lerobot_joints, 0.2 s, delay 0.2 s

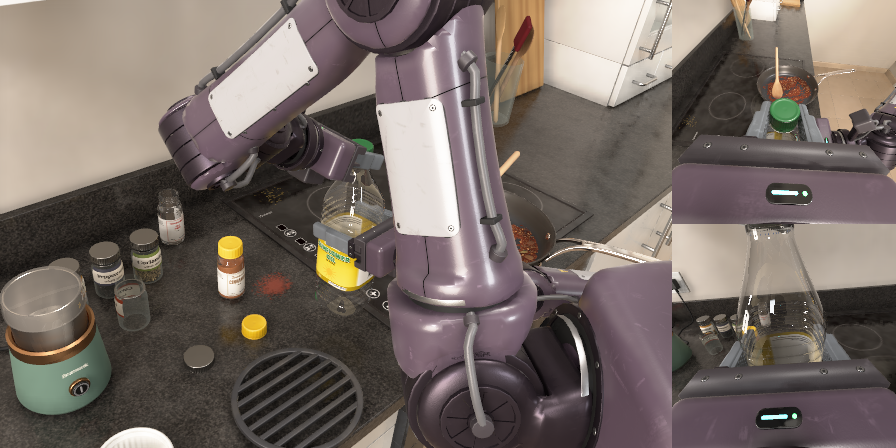R joints 65 -2 -91 91 14 -45 -118, 489 320 1090, 67 73 -14, 74 -68 0, 79. L joints 165 12 131 120 76 17 -52, 481 303 1205, 65 -63 -42, -69 -72 0, 35. Torso joints 736. Camera -252 350 1600, 82 -2 -57, 3 -100 8
{"right_j1.pos": 64.5, "right_j2.pos": -2.4, "right_j3.pos": -90.6, "right_j4.pos": 90.9, "right_j5.pos": 14.1, "right_j6.pos": -44.8, "right_j7.pos": -118.3, "right_grip.pos": 71, "left_j1.pos": 165.2, "left_j2.pos": 12.2, "left_j3.pos": 130.8, "left_j4.pos": 119.7, "left_j5.pos": 75.9, "left_j6.pos": 16.9, "left_j7.pos": -51.9, "left_grip.pos": 32, "t1.pos": 736.2}

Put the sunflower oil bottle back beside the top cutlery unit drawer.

{"right_j1.pos": 64.5, "right_j2.pos": -2.4, "right_j3.pos": -90.5, "right_j4.pos": 90.8, "right_j5.pos": 13.9, "right_j6.pos": -44.8, "right_j7.pos": -118.3, "right_grip.pos": 100, "left_j1.pos": 165.2, "left_j2.pos": 12.0, "left_j3.pos": 130.8, "left_j4.pos": 119.7, "left_j5.pos": 75.9, "left_j6.pos": 16.9, "left_j7.pos": -51.9, "left_grip.pos": 24, "t1.pos": 736.3}
